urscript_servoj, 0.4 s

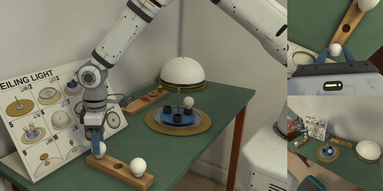R joints -33 46 95 1 39 -7, 542 318 69, 0 1 -100, -64 77 1, 54. Torso joints 516. Base. Camera -10 744 497, 61 -70 -37, -76 -65 -1
servoj([-0.5799, 0.8035, 1.6602, 0.0129, 0.6734, -0.1250])
rq_move(130)
set_torso([0.516])
set_base([0.000, 0.000, 0.0000])

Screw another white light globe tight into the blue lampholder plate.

servoj([-0.5799, 0.8178, 1.6609, 0.0133, 0.6585, -0.1254])
rq_move(123)
set_base([0.000, 0.000, 0.0001])
